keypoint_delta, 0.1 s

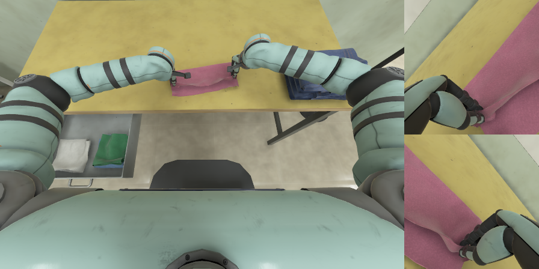R 142 489 450, 1 100 -5, -14 5 99, 0, tips 13 32 105, 18 41 105, 4 38 105. L -124 490 408, 1 100 -5, 14 -5 -99, 0, tips 13 -31 105, 18 -41 105, 3 -38 105. Base. Head 0 63. Camera 1323, 0 95 32, 100 0 0

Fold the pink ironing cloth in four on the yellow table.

R498494510504496479504499479t505534481i496477486m501489493 L498494510505495474504500483t505463479i496524486m502511493 B500500500 E500499
